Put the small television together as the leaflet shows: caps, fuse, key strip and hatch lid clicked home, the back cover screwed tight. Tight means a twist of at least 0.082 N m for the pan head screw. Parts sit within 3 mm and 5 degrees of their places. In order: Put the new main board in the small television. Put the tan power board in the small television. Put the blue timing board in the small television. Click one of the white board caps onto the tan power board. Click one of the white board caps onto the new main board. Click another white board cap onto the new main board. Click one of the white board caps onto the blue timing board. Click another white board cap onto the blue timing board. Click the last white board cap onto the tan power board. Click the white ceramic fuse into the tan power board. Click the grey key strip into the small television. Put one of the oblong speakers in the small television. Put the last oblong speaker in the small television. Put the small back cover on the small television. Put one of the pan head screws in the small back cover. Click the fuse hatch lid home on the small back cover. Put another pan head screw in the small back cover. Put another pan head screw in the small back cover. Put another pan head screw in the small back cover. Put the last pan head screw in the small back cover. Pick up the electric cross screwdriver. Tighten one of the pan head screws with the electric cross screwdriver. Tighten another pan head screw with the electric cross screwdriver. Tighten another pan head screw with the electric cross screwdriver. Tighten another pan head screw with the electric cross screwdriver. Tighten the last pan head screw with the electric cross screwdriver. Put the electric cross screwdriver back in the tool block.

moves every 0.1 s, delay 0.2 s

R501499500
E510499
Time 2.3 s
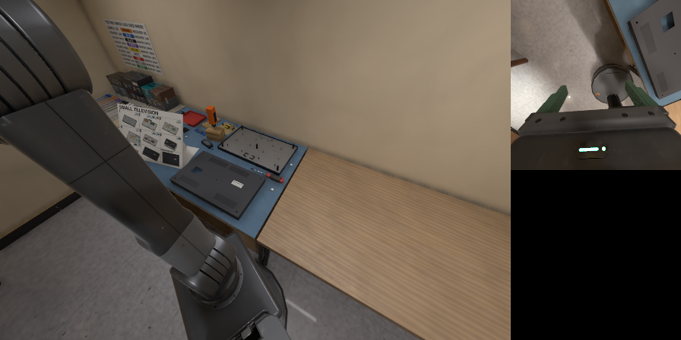C548 R376610346500600500585500553110e441511294 E468548

E535497
E567494
E593492
E602492
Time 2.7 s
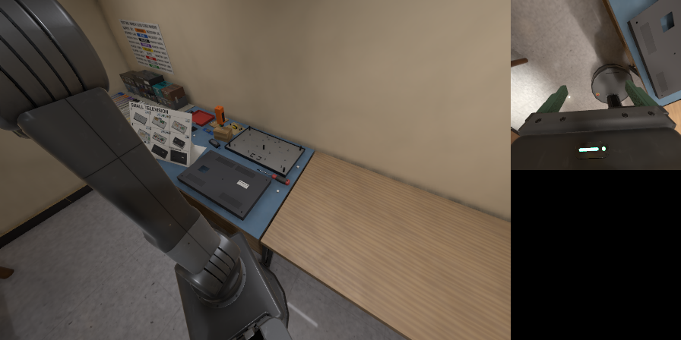C547 R385610355500600500589500545110e447511299 E472547

E590493
E561495
hold
hold
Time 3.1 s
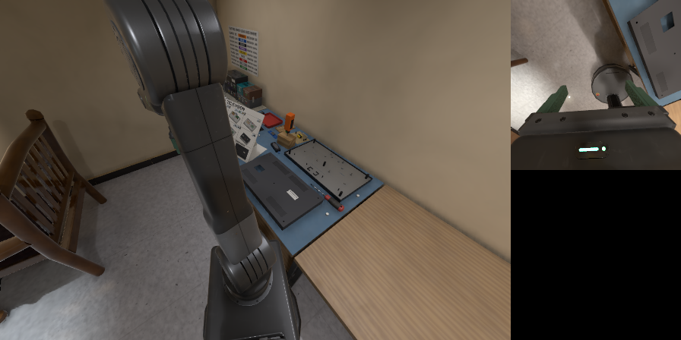C545 R444610389500600500600500506110e477512313 E496545

hold
hold
hold
hold
hold
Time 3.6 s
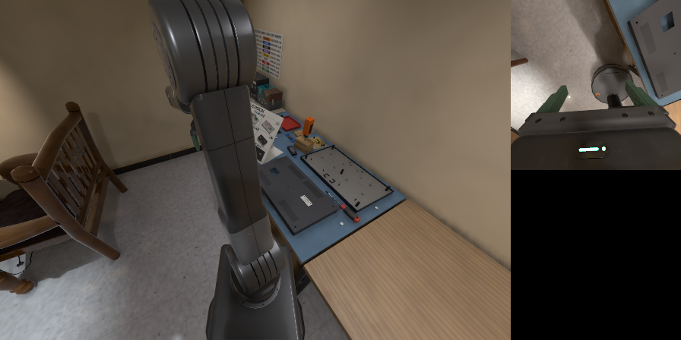C545 R455611393500600500600500499110e483512314 E500545

R500496499e500496500
R500489499e500489500
R501482499e500482500
R501482499e500481500
R501487499e500486500
hold
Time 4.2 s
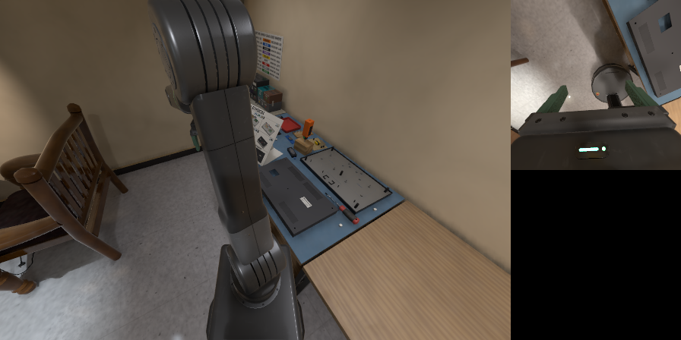C545 R455610393500600500600500499110e483511314 E500545

hold
R501499500
hold
hold
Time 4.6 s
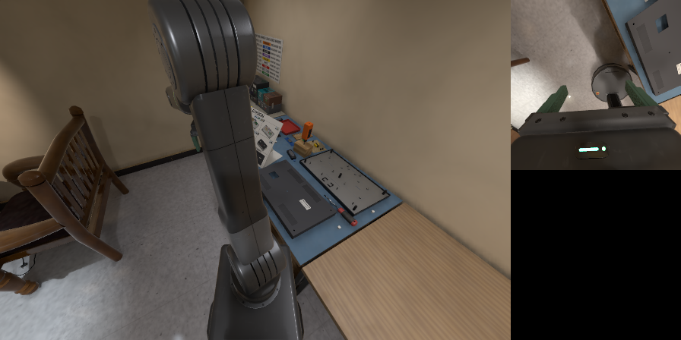C545 R455611393500600500600500499110e483512314 E500545

hold
B502504495
B506509488
R499500500 B511516480
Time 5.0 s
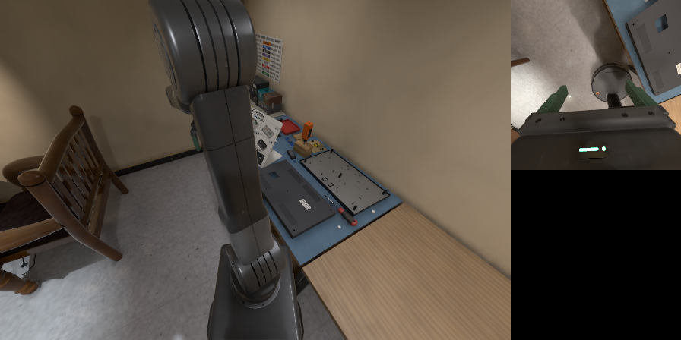C545 R455611393500600500600500499110e483512314 E500545

B515522473
B519527465
B522532458
B526537452
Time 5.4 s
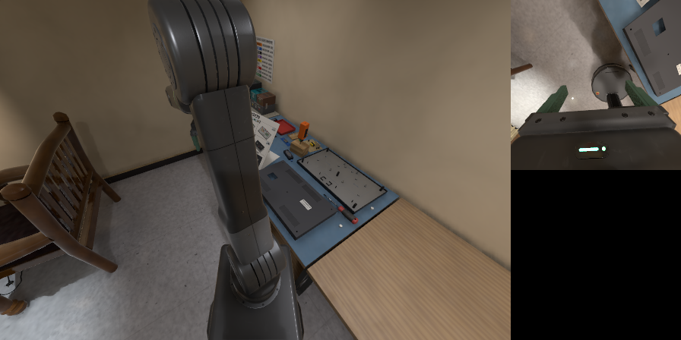C545 R455610393500600500600500499110e484512313 E500545

B529541446
B533545441
B535548437
B537551433
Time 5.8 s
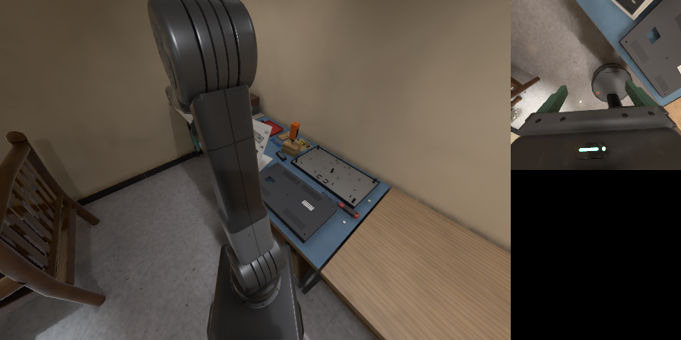C545 R455610393500600500600500499110e485512312 E500545

B539553429
B541554427
B542555426
B542556425
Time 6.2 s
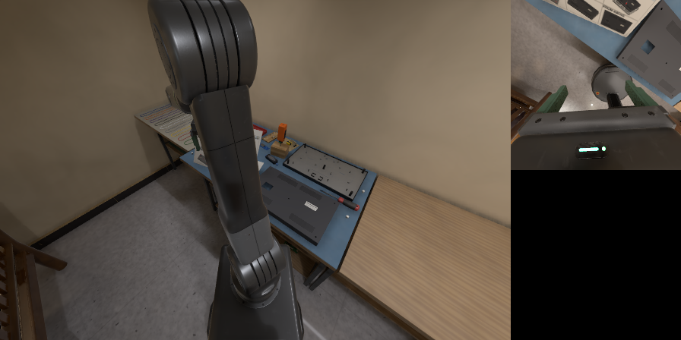C545 R455610393500600500600500499110e485512312 E500545

B542556425
B541555427
B540554429
B538552431
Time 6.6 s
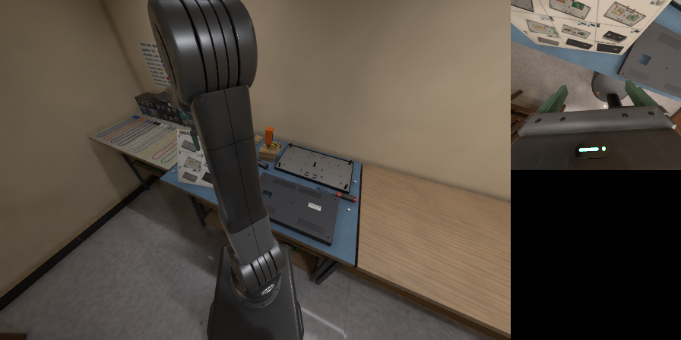C545 R455610393500600500600500499110e486512312 E500545

B536549435
B533546439
B531542444
B527538450
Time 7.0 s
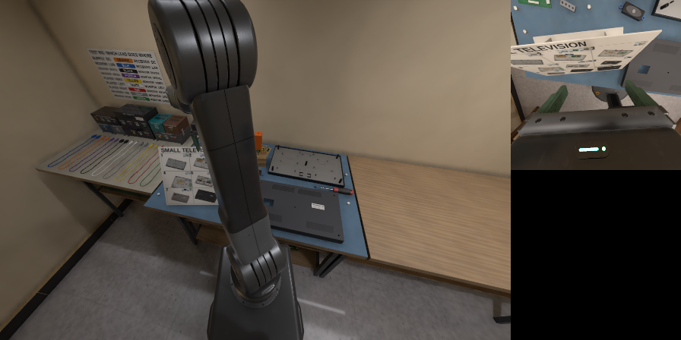C545 R456611393500600500600500499110e485512312 E500545

B524534456
B520529463
B516523470
B511517477
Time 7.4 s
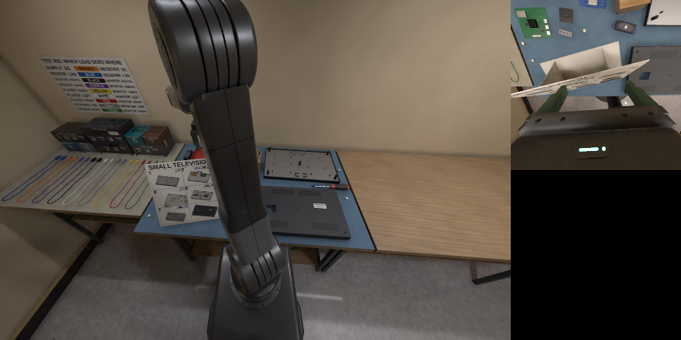C545 R456611393500600500600500499110e485512313 E500545

B507512485
B504506493
hold
hold
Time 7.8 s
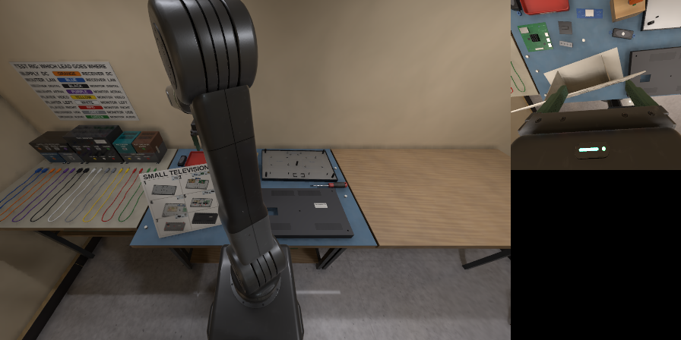C545 R456611393500600500600500499110e484512314 E500545

hold
hold
R496504501500497500460
R490510504500493500460
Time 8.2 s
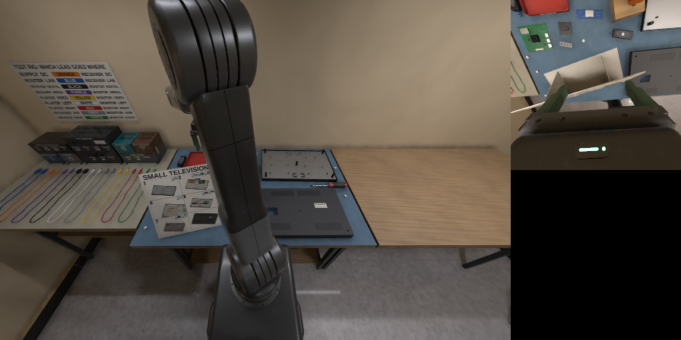C545 R455611393500600500600500499110e483512314 E500545

R481519508500487500460
R472527512500481500500
R464535515500475500460
R459540518501472501475
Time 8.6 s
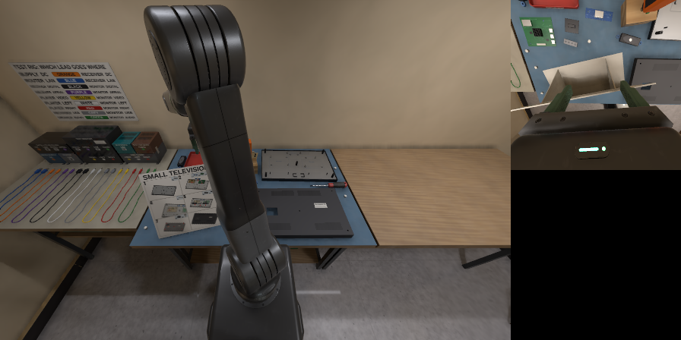C545 R447619397501600499598499518071e477515322 E500545

R457542518501471501500
R457542518500470501500
R457541518500470501500
R457541519501470501500
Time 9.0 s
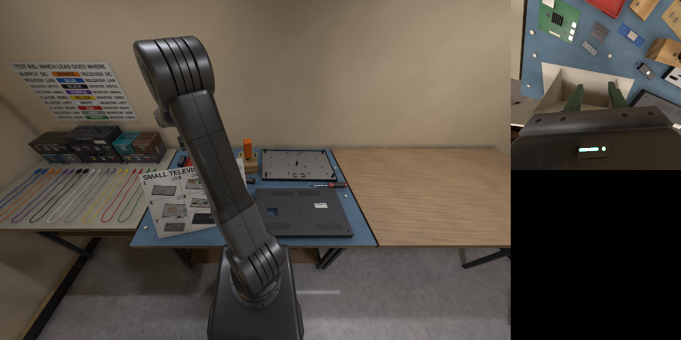C545 R431635404501600500584500554046e465523333 E500545

R457542518501470500500
R457542518501470500500
R457541518500470501500
R458540518500471501500
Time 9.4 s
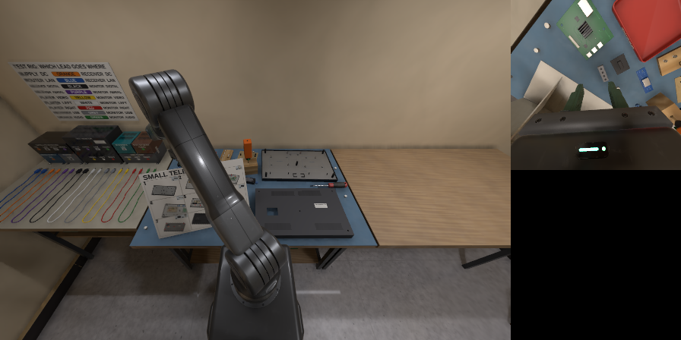C545 R409657413501600500546500589046e445543348 E500545

R462536516501474501500
R469530514501478501500
R479520509501485501500
R487512505500491501500
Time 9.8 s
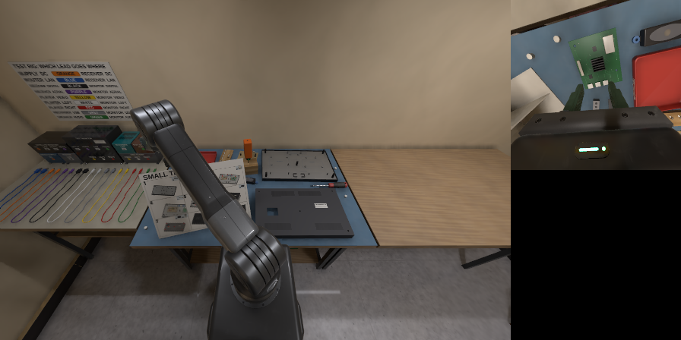C545 R394672420501600500511500599046e435558355 E500545

R494504502500496501500
hold
R501498500
hold
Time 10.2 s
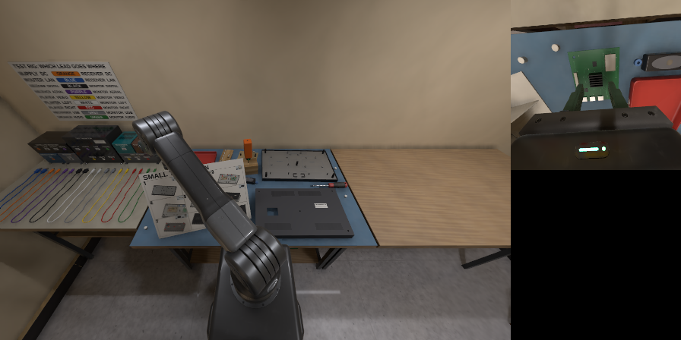C545 R389677422500600499499501600046e431567357 E500545

hold
hold
R502498499
hold
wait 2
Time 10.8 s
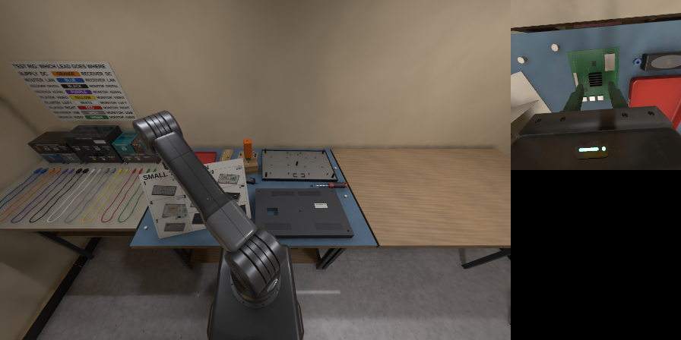C545 R389676423500600500499500600046e431567357 E500545

R501502498
R501506498
R501513499
R500519499
R501519499
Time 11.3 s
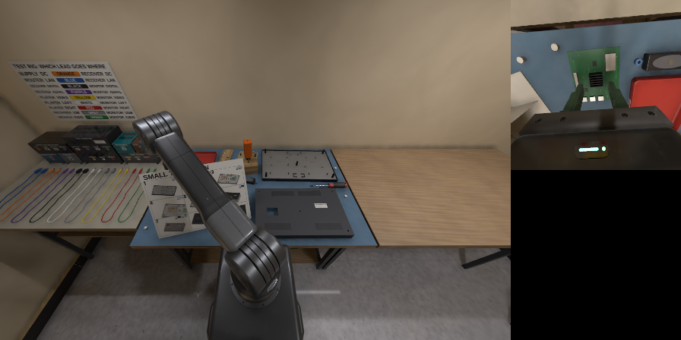C545 R389678422500600500499500600046e431567358 E500545

R501515499
R501509500
R501505499
hold
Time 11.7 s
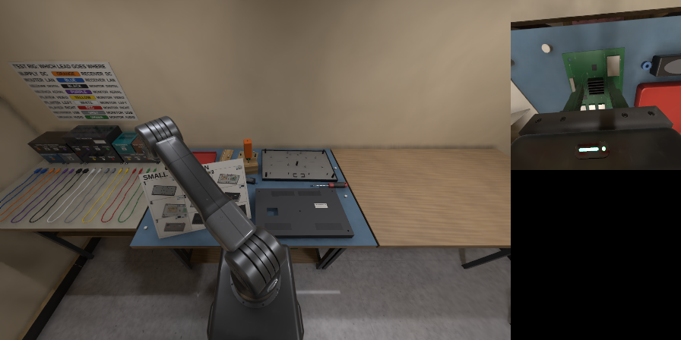C545 R389686422500600500499500600046e429572359 E500545

hold
R501499499501499500460
R501499499501499500460
R500498499500500500460
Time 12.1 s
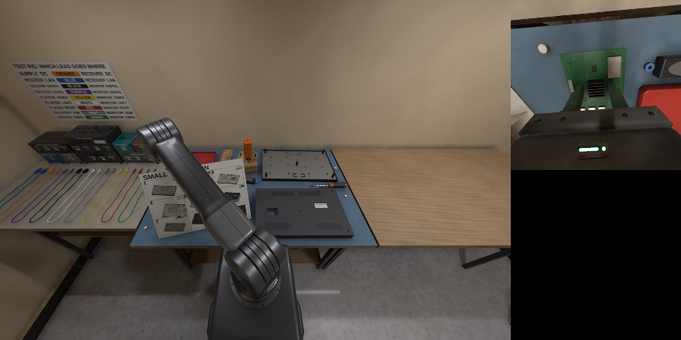C545 R389688422500600500499500600046e429573359 E500545

hold
R501499500500500500462
hold
hold
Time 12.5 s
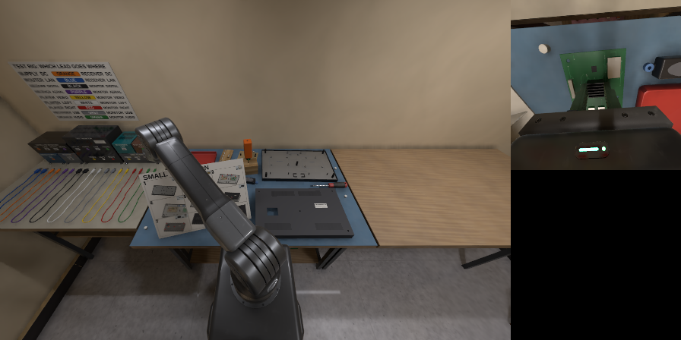C545 R389687422500600500499500600030e428573359 E500545

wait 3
R501496499
R501491499
R501484499
R501480499
R501482499
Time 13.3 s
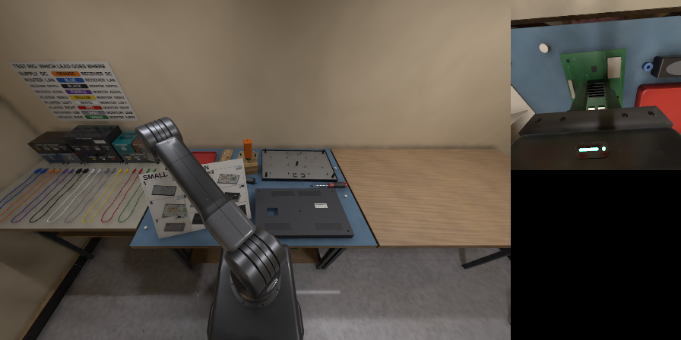C545 R389686422500600500498500600030e429572359 E500545

R500487499
hold
R501497499
hold
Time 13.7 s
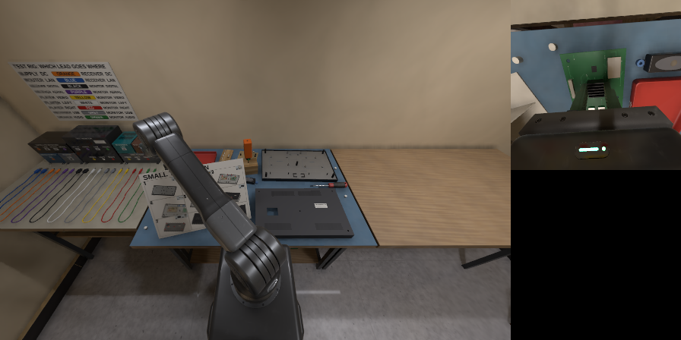C545 R389679422500600500498500600030e430568358 E500545

hold
R505494500
R512488501
R522479503
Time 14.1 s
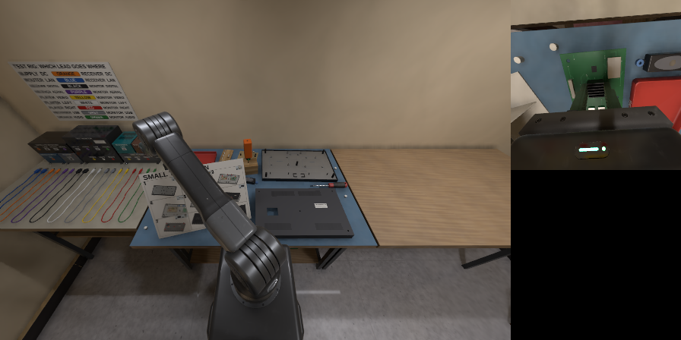C545 R389679422500600500498500600030e430568357 E500545

R531471504
R539462505500501500500
R545457506
R547455506
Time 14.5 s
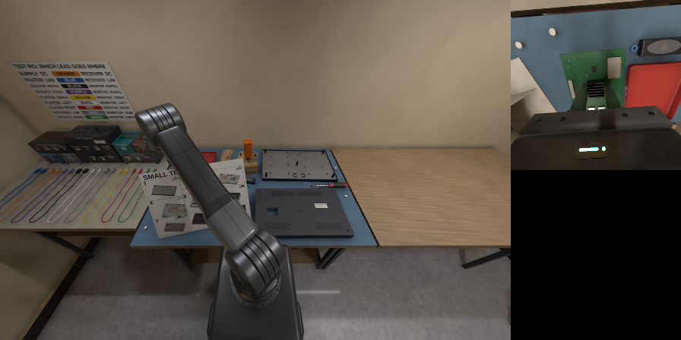C545 R400669424500600500499500600030e440556356 E500545

R547456507
R547456507
R547456507
R547455506
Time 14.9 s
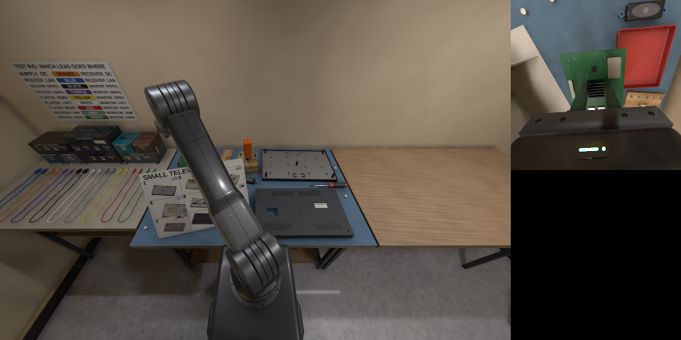C545 R420649427500600500499500600030e454541353 E500545

R547455506
R547455507500501500500
R547456507
R547456507
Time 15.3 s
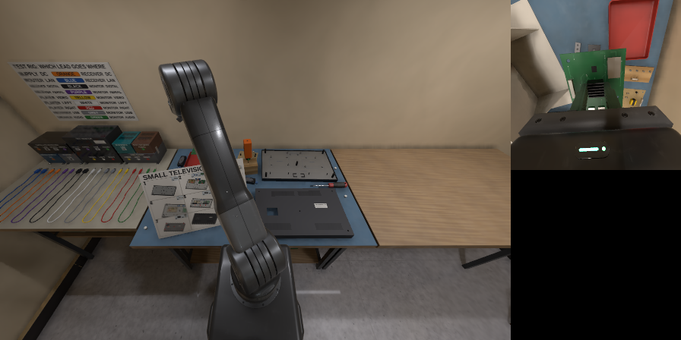C545 R438632430500600500499500600030e464533350 E500545

R548457507
R551462507
R554469508
R559483509500501499500
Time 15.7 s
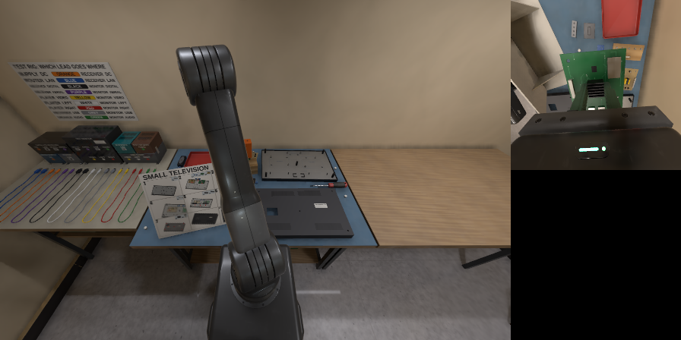C545 R459613433500600500500500600030e476527346 E500545

R561497509
R560513509
R557524508
R554531508
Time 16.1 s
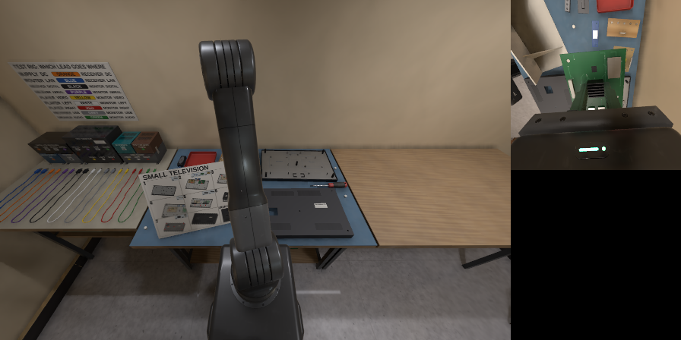C545 R485605437500600500501500600030e486525347 E500545

R552534507
R552536507
R552536508501501500500
R551535508
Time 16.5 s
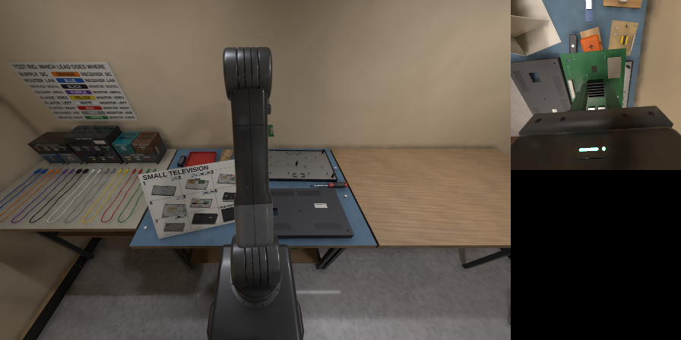C545 R509618441500600500501500600030e496530354 E500545

R551535507
R551535507
R551535507
R551535508
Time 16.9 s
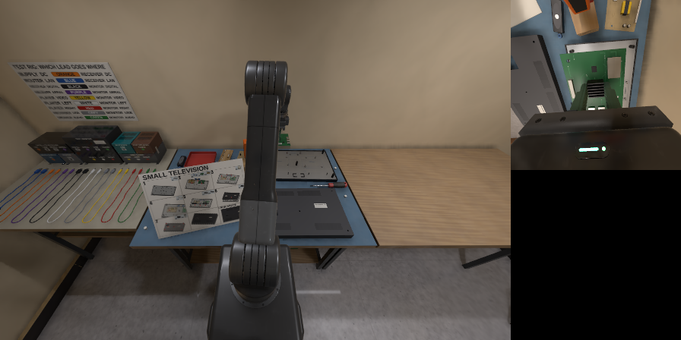C545 R532635444500600500502500600030e507538363 E500545

R551536508500501499500
R551536508
R551535508
R551535508
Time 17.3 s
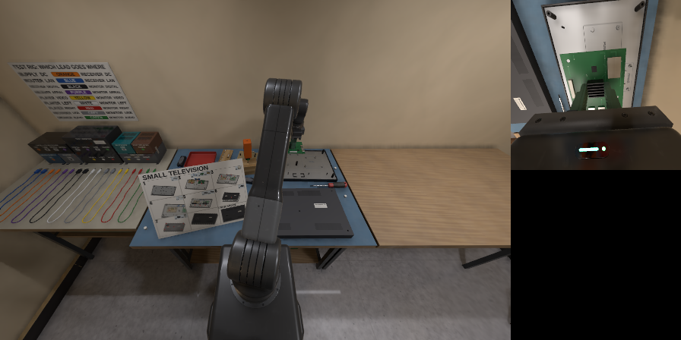C545 R555651448500600500502500600030e519551373 E500545

R550534507
R544531506
R536525506
R525517504
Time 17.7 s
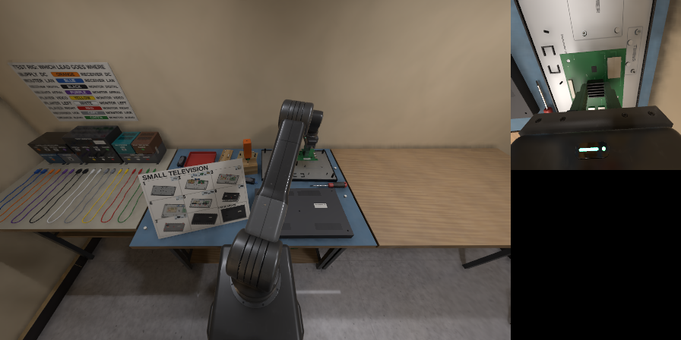C545 R578668451500600500503500600030e533570380 E500545

R515509502501501500500
R506503500
hold
hold
